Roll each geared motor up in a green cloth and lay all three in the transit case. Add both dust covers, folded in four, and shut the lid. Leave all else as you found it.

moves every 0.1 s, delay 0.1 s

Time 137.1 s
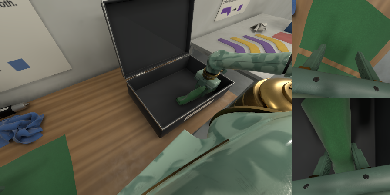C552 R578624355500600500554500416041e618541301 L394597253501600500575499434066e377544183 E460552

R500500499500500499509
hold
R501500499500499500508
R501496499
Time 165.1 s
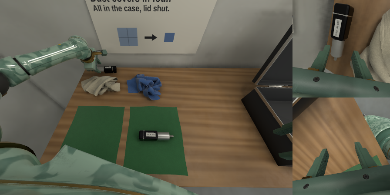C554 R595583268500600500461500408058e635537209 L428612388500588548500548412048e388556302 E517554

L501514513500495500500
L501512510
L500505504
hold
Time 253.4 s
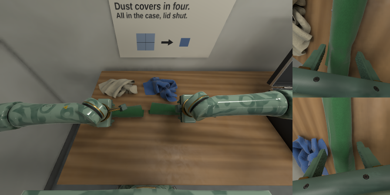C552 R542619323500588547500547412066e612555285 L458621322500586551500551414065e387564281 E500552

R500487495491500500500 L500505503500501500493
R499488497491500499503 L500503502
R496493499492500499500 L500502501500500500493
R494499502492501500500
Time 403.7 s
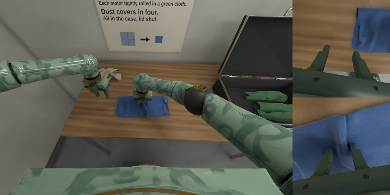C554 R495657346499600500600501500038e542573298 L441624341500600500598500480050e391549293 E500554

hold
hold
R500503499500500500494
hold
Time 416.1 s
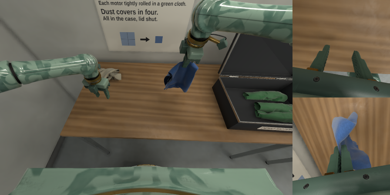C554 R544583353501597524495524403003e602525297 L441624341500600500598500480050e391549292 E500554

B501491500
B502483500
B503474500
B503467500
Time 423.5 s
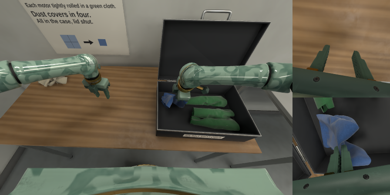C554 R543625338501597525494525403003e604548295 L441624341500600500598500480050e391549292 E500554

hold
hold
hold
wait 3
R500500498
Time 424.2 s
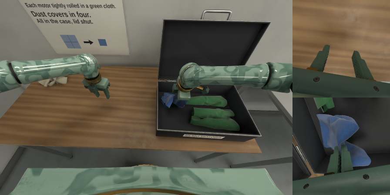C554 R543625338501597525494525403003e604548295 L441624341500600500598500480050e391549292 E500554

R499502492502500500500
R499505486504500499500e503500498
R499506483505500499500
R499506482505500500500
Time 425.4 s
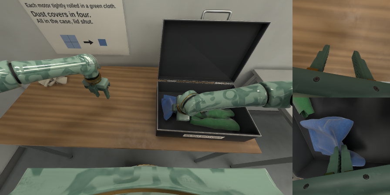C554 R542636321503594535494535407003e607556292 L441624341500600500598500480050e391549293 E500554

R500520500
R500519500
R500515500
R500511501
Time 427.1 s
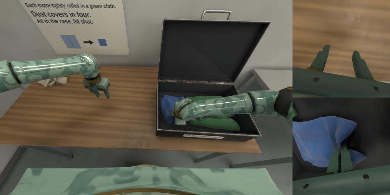C554 R542650322502594533494533406003e604564291 L441624341500600500598500480050e391549293 E500554

R500498498497500501520
R500497495496500501500
R500497492495500500500
R499497491494500500500
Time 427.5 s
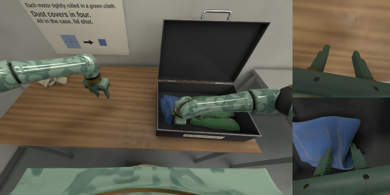C554 R542649320501596528493528404038e604563291 L441624341500600500598500480050e391549292 E500554

R499498490494500500500
R499498490494500501500
R500497490495500501503
R499497490496500500500
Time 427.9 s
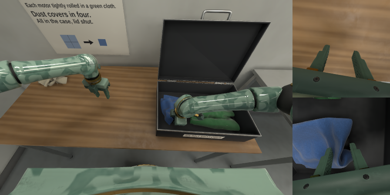C554 R542648316501598520493520402038e604561291 L441624341500600500598500480050e391549292 E500554

R499497489497500500500e499495502
R499497489497500500500
R500497489
R500498489498500500500
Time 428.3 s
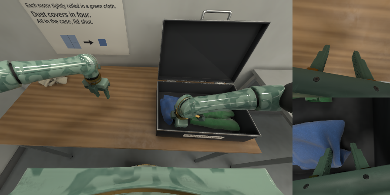C554 R541647312501599515493515401041e605560292 L441624341500600500598500480050e391549293 E500554

R500497489498500500500
R499489492498500500500
R499482495
R500478497
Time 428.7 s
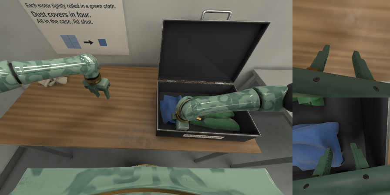C554 R541645308501599512493512401041e605559291 L441624341500600500598500480050e391549293 E500554

R500476497
R499470502501500500500
R497463507503500500500
R496459509504500499500
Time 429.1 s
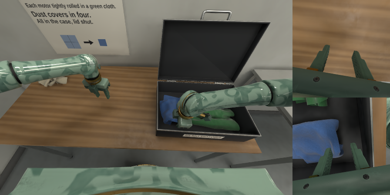C554 R541634308500599513493513401041e607553292 L441624341500600500598500480050e391549293 E500554

R496459509503500499500
R496459509503500500500
R497463508503500500500
R498477505
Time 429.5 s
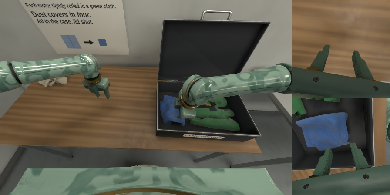C554 R539616312501598518493518402041e608542293 L441624341500600500598500480050e391549293 E500554

R499491502
hold
hold
R499507514499500503492
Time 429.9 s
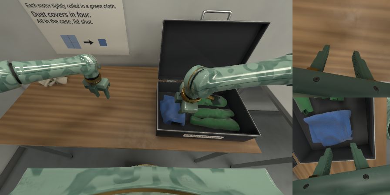C554 R539610313501598519493520402041e608538294 L441624341500600500598500480050e391549293 E500554

R498514529498500506500
R498516535498499507492
R498516536498499507492
R497516535498500507492
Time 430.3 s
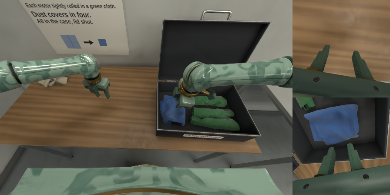C554 R538615323495598517493516402028e608542293 L441624341500600500598500480050e391549292 E500554

R497516535498500507492
R497516535498499507491
R498516534498499507493
R498517528498500506500
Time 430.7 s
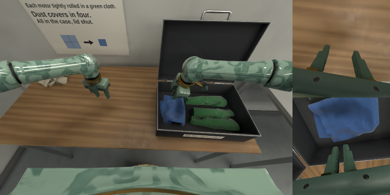C554 R537622338485598512492511401011e605549295 L441624341500600500598500480050e391549293 E500554

R498519521498500505500
R497520517498499504500
R497520516498499504497
R498520517498499504500
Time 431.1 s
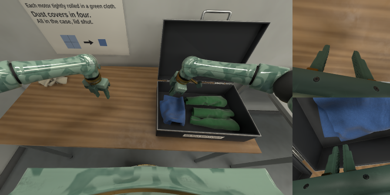C554 R536630348478597508492506400009e599555297 L441624341500600500598500480050e391549293 E500554

R498520517498499503497
R497520517497499503500
R497519515497500503500
R499512509499500502500
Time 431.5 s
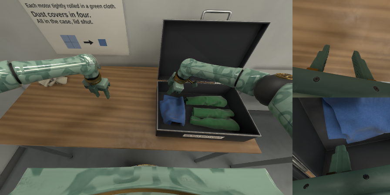C554 R535639355472596503494501400000e591562299 L441624341500600500598500480050e391549293 E500554

hold
R500500500
hold
R499501500
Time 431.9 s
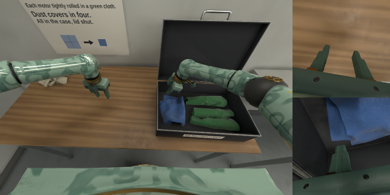C554 R534642358471596502494500400000e587564300 L441624341500600500598500480050e391549293 E500554

R500506500
R502511501
R502514502
R502514502
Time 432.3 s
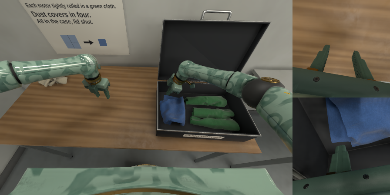C554 R535645358471596502494500400000e586566299 L441624341500600500598500480050e391549293 E500554

R502514501
R502513501
R502510500
hold
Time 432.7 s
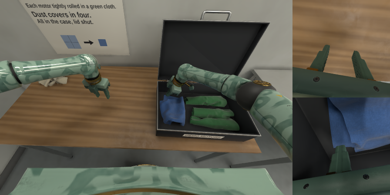C554 R535649360471596504494502400000e583569300 L441624341500600500598500480050e392549293 E500554

R501509498
hold
hold
R501505497
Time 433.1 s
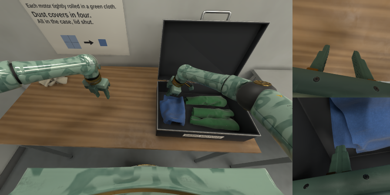C554 R535649360473596506494504400000e584568300 L441624341500600500598500480050e392549293 E500554

R502503497
R502502497496500503500
R502502498
R503501498
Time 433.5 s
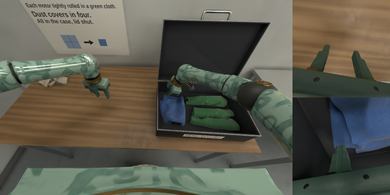C554 R536649360472596505494503400000e584568299 L441624341500600500598500480050e392549293 E500554

hold
R500502497
R497501496
R495501494
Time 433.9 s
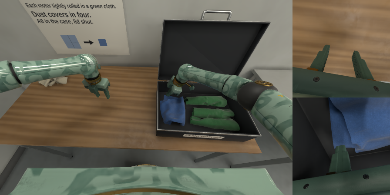C554 R536649359471596504494502400000e584568299 L441624341500600500598500480050e392549293 E500554

R494500493
R493500493
R493500495
R494499496
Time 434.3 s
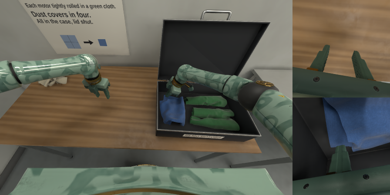C554 R534649357471596503493501400000e585568299 L441624341500600500598500480050e391549293 E500554

R494498496
R494499496
R494500496
hold
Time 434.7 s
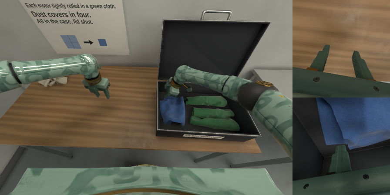C554 R531649356470595502493500400000e585568299 L441624341500600500598500480050e391549293 E500554

R499500499
hold
hold
R500496500
R500493499
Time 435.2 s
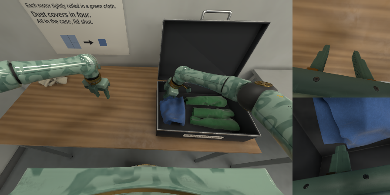C554 R530649355470595502493500400000e584569299 L441624341500600500598500480050e391549293 E500554

R501492499
R502491499500500499500
R511484496
R521477492
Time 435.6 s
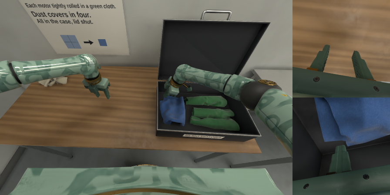C554 R530646355471596502493500400000e586567299 L441624341500600500598500480050e391549293 E500554

R527474490
R528475489499500501500
R528483485499500503500
R530491482500500505500
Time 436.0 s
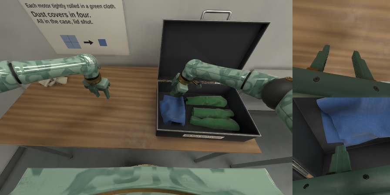C554 R540636351471596502493501400000e599561295 L441624341500600500598500480050e391549293 E500554

R532496480500500507500
R532496480500499507500
R532496480500499507500
R528496482500500507500
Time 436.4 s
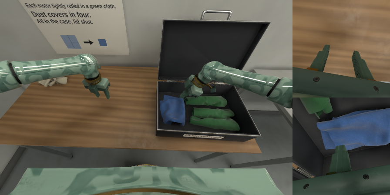C554 R553633343463593503493500400000e613560285 L441624341500600500598500480050e391549293 E500554

R517498488
R506499495
hold
hold
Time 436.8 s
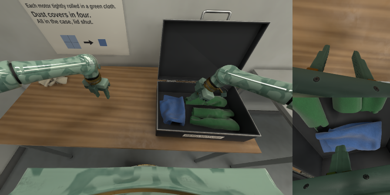C554 R561632338457590503493500400000e620559277 L441624341500600500598500480050e391549293 E500554

hold
hold
R495485500499501495511e499488507
R490471500498501490522e497479512
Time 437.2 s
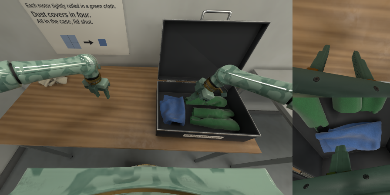C554 R561632338457590503493500400000e620559277 L441624341500600500598500480050e391549293 E500554

R488464499497501487500
R487466499497502486504
R486474500499507488500
R485483500501512489503
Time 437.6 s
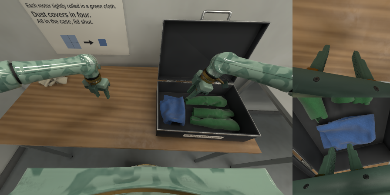C554 R557619338473596501491498400026e617550284 L441625341500600500598500480050e392549293 E500554

R484487499502514489500
R484488499503514489504
R484488499503513490500
R485488499503513491500
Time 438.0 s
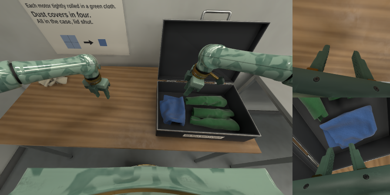C554 R551613338490599507472504404033e612544290 L441625341500600500598500480050e391549293 E500554

R491492500502508494500
hold
hold
hold
